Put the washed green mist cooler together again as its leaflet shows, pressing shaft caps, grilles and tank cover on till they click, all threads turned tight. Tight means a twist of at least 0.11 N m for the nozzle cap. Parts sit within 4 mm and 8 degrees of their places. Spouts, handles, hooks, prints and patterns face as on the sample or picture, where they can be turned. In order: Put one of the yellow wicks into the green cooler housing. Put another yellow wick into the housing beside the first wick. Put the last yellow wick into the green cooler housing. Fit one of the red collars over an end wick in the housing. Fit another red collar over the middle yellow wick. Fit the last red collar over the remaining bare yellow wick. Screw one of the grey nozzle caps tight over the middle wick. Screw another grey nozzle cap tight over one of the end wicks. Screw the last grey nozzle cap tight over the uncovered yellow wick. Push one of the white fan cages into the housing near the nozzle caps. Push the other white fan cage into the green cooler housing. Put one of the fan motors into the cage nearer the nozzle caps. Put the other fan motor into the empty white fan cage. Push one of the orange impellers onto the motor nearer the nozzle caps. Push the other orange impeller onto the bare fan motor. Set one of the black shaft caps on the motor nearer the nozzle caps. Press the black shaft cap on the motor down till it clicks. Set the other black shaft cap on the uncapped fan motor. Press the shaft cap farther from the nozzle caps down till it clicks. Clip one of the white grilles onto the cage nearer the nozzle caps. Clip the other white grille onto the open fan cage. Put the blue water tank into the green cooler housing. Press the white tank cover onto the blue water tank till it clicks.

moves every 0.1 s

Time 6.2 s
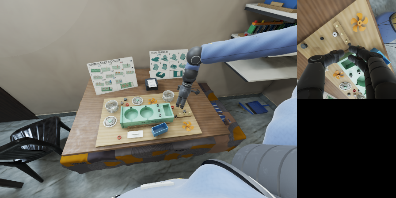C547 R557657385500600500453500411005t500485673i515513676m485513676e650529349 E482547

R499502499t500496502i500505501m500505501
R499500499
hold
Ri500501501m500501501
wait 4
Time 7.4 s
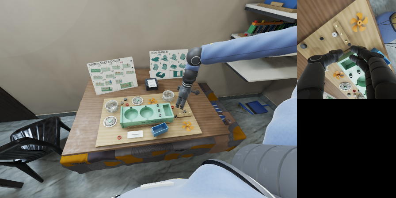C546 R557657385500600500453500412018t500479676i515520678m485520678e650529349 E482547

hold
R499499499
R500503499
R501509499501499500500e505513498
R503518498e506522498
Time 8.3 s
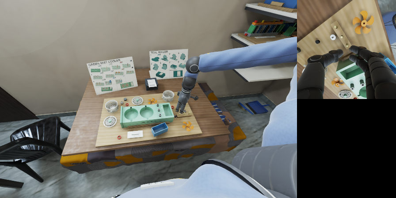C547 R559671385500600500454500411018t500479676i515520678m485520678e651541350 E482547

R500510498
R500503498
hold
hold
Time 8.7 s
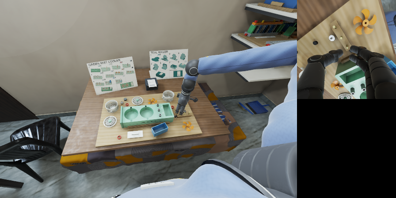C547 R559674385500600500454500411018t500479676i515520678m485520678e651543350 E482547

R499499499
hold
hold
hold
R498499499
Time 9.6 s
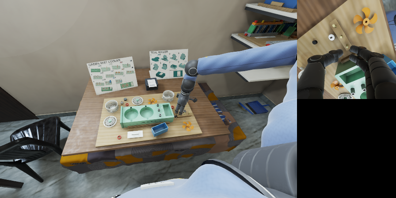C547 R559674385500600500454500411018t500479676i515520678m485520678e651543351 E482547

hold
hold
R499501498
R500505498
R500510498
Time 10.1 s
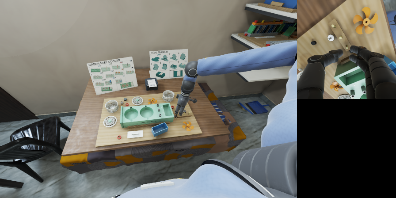C546 R559676385500600500454500411018t500479676i515520678m485520678e651544351 E482547

R500513499
R499513499
R499511498e499511501
R499506499
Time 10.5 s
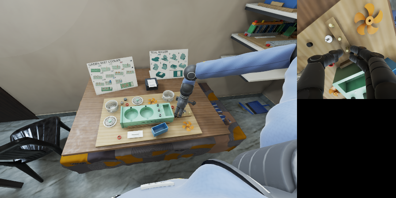C547 R559682385500600500454500411018t500479676i515520678m485520678e649547352 E482547

R500504499
Re503509498
Re503509498
hold
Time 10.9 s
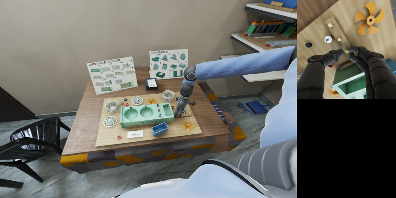C547 R559683385500600500454500411018t500479676i515520678m485520678e650549352 E482547

hold
Rt500503501i500495500m500495500
Rt500504501
Rt500505500i500494500m500494500
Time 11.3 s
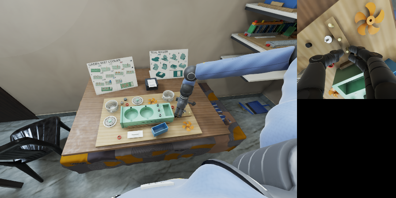C547 R559683385500600500454500411012t500482677i515516678m485516678e650549352 E482547

Rt500506500i500494500m500494500
Rt500506500i500494500m500494500
Rt500506500i500494500m500494500
R499498498t500506500i500495500m500495500
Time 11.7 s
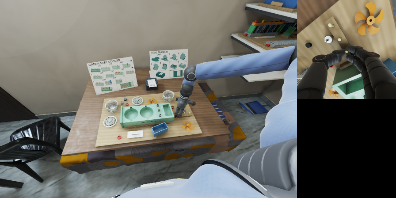C547 R559683385500600500454500411000t500488677i515511679m485509679e650549352 E482547

R499493498t500503499i500497499m500498499
R499488499t500504497i500495497m500498498
R499480499
R498473499t500506498i500492497m500496499
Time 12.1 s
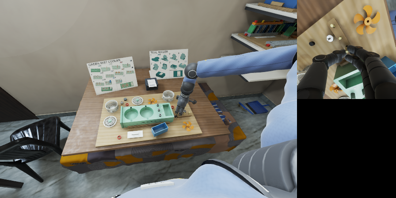C547 R559679385500600501454500411000t500489676i515511679m485506677e651548351 E482547

R493467497499500500500
R485465495498500500500
R470468492497500499500
R458475488497500499500e471485526
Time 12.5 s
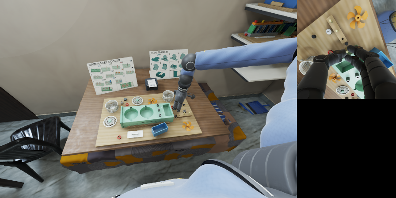C546 R550664383500600498454498411000t500489677i515511679m485504677e648543353 E482547

R451482486497500500500e464487529
R450488485497500500500e463492529
R453492486497500500500e464496527
R458493487497500500500e467497523
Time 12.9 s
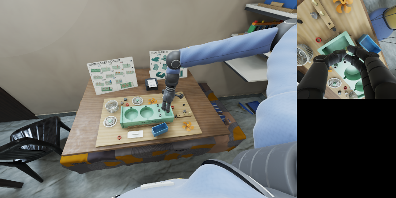C547 R530659377500600494454495411000t500490677i515511679m485504677e632538366 E482547

R466495489e474499517
R474496491e481500512
R482498494e487501508
R489499496e494502504
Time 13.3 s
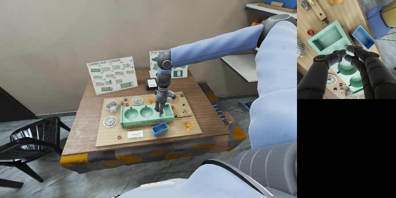C547 R520659374501600493454494411000t500490677i515511679m485504677e621537373 E482547

R495500498e499502501
hold
hold
hold
hold
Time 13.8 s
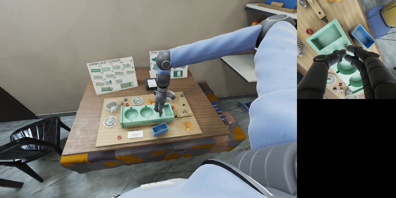C547 R519659374500600493454494411000t500490677i515511679m485504677e620537373 E482547

R499500498
R499503498501500501500
R500505499
R500505499
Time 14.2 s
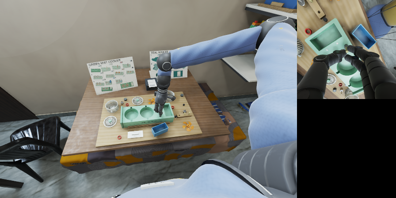C547 R520661374499600493454494411000t500490677i515511679m485504677e621538373 E482547

R499504498
R499502498
R499500499
hold
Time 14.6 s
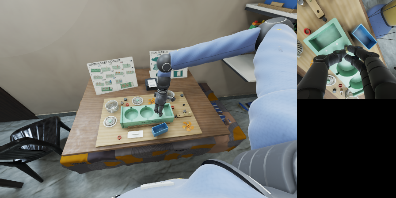C547 R519662373499600493454494411000t500490677i515511679m485504677e621539373 E482547

hold
R499501499
R499504499
R499507499
R500508498
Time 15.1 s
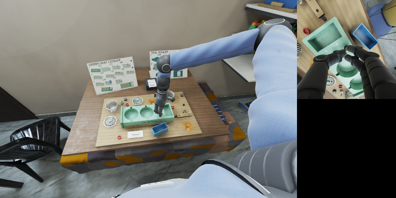C547 R519664374499600493454494411000t500490677i515511679m485504677e620541374 E482547

R500506498
R500503498
R500501499
hold
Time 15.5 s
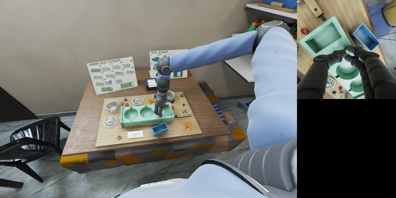C547 R519667374499600493454494411000t500490677i515511679m485504677e620542374 E482547

hold
hold
Rt500502499i500496498m500499500
Rt500499500i500499500m500499500
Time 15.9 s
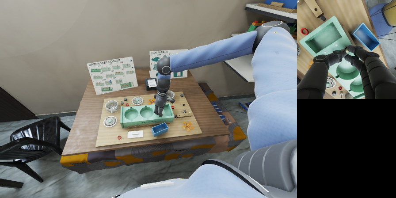C547 R519667374499600493454494411000t500489677i515511679m485504677e620542374 E482547

Rt500498500i500501500m500502500
Rt500497500i500503500m500503500
Rt500497500i500504500m500505500
Rt500493499i500507499m500510500
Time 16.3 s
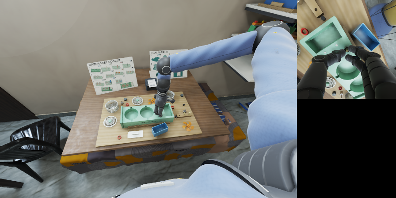C547 R519667374499600493454494411003t500486677i515514679m485508677e620542374 E482547

Rt500492500i500507499m500512501
Rt500494500i500505499m500510501
hold
hold
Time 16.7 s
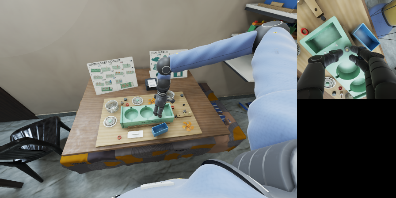C547 R519667374499600493454494411018t500479677i515520678m485519678e620542374 E482547

R499496498
R499492498m500501500
R502491499
R508493501i500499500
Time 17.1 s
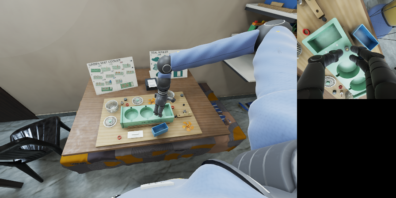C547 R521664374499600494454494411019t500479677i515520678m485520678e621541373 E482547

R517497503501497500500e518497489
R527500505501492500500
R535501507501488499500
R539501508502486499500
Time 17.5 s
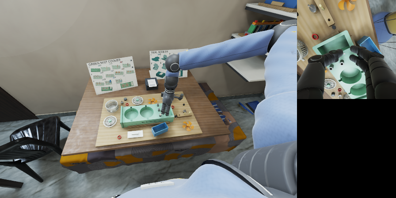C547 R533664377500600495466495406018t500479677i515519678m485520678e631540367 E482547

R540503507502484500500e535503475
R541504507502483500500e536502473
R540504508502483500500
R541505508502483500500
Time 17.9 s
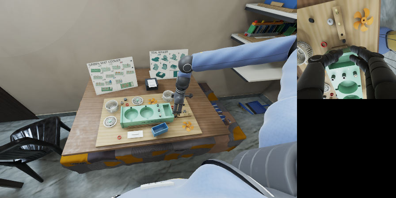C546 R551667381500600498491498400018t500479677i515519678m485520678e645542356 E482547

R539506508502484500500
R536507507502485500500
R530508506502488500500
R523509504501493500500e514505484
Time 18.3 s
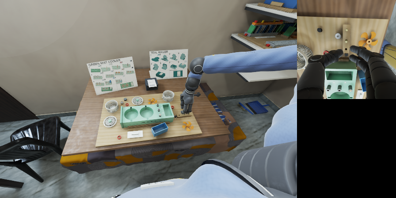C546 R564670384500600500510500400018t500479677i515519678m485520678e657545345 E482547

R515509502501496499500e508503491
R507507501e504503496
R502505500500500500500
hold
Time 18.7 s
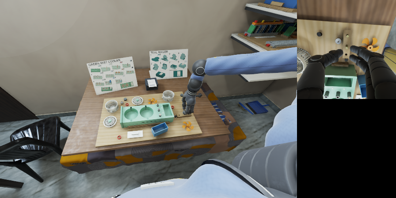C546 R569674385500600500513500401018t500479677i515519678m485520678e659546343 E482547

hold
hold
hold
hold
R498503499
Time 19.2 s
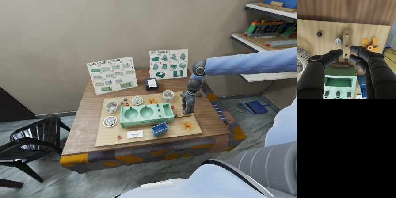C546 R569674385500600500513500401018t500479677i515519678m485520678e659546343 E482547

R497509499
R498514499
R499516499
R500513499
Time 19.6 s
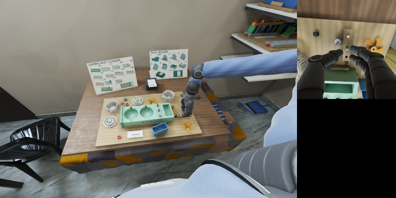C547 R568681385500600500513500401018t500479677i515519678m485520678e657548345 E482547

R500508498
R500503498
hold
R499498499
hold
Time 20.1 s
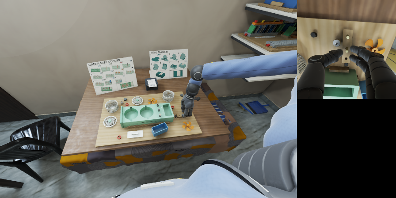C546 R568682385500600500513500401018t500479677i515519678m485520678e657549345 E482547

Rt500505500i500496500m500496500
Rt500506500i500495500m500495500
Rt500506500i500495500m500495500
Rt500506500i500495500m500495500
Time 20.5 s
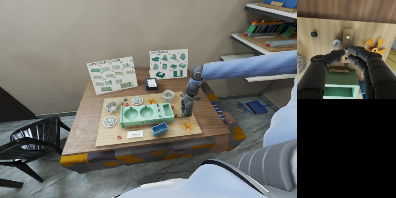C546 R568682385500600500513500401008t500485677i515514678m485515678e657549345 E482547

Rt500506500i500495500m500495500
Rt500506500i500495500m500495500
R499498499t500502500i500498500m500495500
R499494499t500502499i500498499m500499500
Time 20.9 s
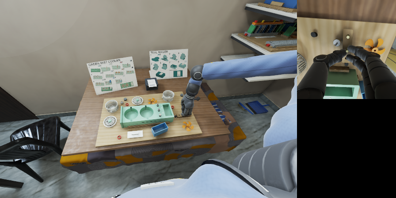C546 R568682385500600500513500401000t500489677i515512679m485509678e657549345 E482547

R499488499t500504498i500496498m500499499
R500479499t500506497i500495497m500498498
R499471498i500494498e503490495
R492464498500500499500e499487500
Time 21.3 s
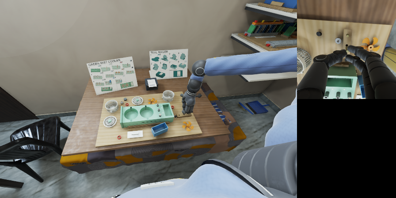C546 R568673385500600500513500401000t500491676i515512678m485508676e658546343 E482547

R483460499499500499500m500499500e491484508
R469465499498500499500t500504499
R458473500498500498500
R450483500497500498500
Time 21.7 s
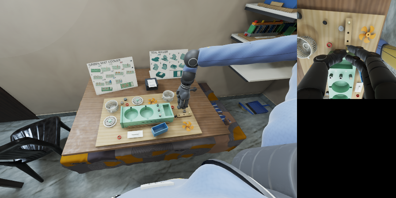C546 R554660386502600498513498401000t500491677i515512679m485507677e650540351 E482547

R447490499497500498500e457489538
R448495498e453491536
R449497498499500499500e456494532
R453499498498500499500e456498529
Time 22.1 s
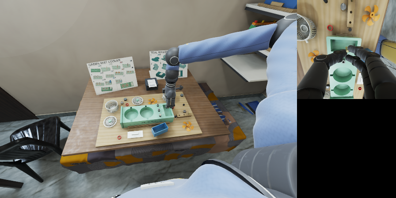C547 R532658385504600495513495401000t500491677i515512679m485507677e630535367 E482547

R458500499e458492524
R465500499e465484517
R473499498e475489511
R483499498
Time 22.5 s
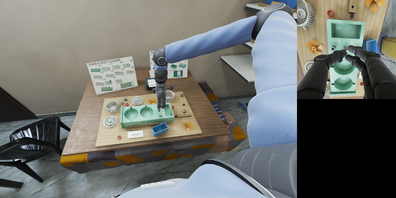C547 R519659385505600494513494401000t500491677i515512679m485507677e614530376 E482547

R489500499
hold
hold
hold
